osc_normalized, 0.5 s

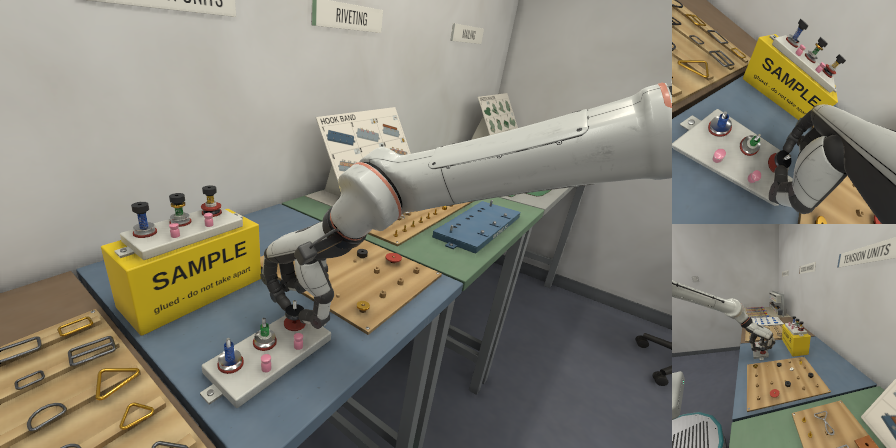R 634 -79 27, -1 0 -100, 96 -29 -1, 15, tips 24 40 155, 25 89 157, 9 64 89, -14 60 79, -31 60 72. Camera 369 363 441, 37 -83 -42, -90 -43 5

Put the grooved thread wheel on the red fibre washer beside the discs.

[0.006, -0.002, -0.086, 0.000, 0.000, 0.000, 1.00, 0.000, 0.000, 0.000, 0.000, 0.000, 0.000, 0.000, 0.000, 0.000, 0.000, 0.000, 0.000, 0.000, 0.000, 0.000]
